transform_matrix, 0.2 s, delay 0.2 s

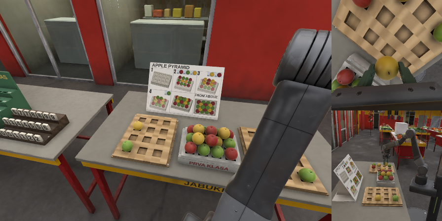R 550 -66 103, 0 15 -99, -38 -92 -14, 55. Base. Camera -96 49 626, 67 45 -59, 56 -83 0
matrix: 0.926 -0.378 -0.003 0.550 -0.373 -0.915 0.153 -0.066 -0.060 -0.141 -0.988 0.103; gripper: 0.055
base: 0.000 0.000 0.000

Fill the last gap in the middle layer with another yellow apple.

matrix: 0.925 -0.379 -0.006 0.505 -0.378 -0.923 0.067 0.015 -0.031 -0.060 -0.998 0.136; gripper: 0.052
